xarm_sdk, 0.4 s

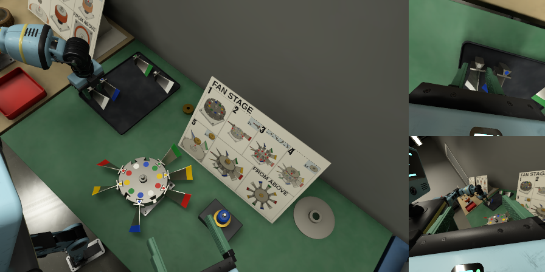R 418 -197 1266, 6 100 -7, 95 -8 -31, 110. L 397 460 883, 0 -1 -100, 94 34 -1, 40. Base. Camera 369 -263 1828, 29 35 -89, 86 -50 9
right.set_servo_cartesian([417.7, -196.5, 1266.1, -102.4, -71.2, 8.1])
right.set_gripper_position(850)
left.set_servo_cartesian([396.8, 459.7, 883.0, -179.7, 0.4, 110.0])
left.set_gripper_position(312)
base.move(0.0, 0.0, 0.0)

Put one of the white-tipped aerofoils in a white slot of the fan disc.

right.set_servo_cartesian([417.4, -196.6, 1266.1, -102.4, -71.3, 8.1])
left.set_servo_cartesian([396.9, 459.7, 879.2, -179.7, 0.1, 110.0])
base.move(-0.1, -0.1, 0.0)
